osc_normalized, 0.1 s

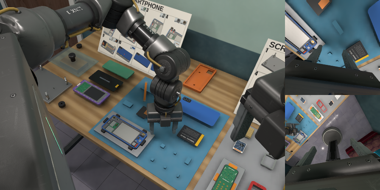R 375 -96 482, 0 0 -100, 0 -100 0, 110. L 447 281 48, 0 -1 -100, 92 -39 0, 65. Base. Camera 162 -170 787, 29 62 -73, 90 -43 -1

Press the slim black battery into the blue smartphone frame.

[0.000, 0.000, 0.000, 0.000, 0.000, 0.000, -1.00, 0.093, -0.043, 0.000, 0.000, 0.001, 0.238, -0.19, 0.000, 0.000, 0.000]
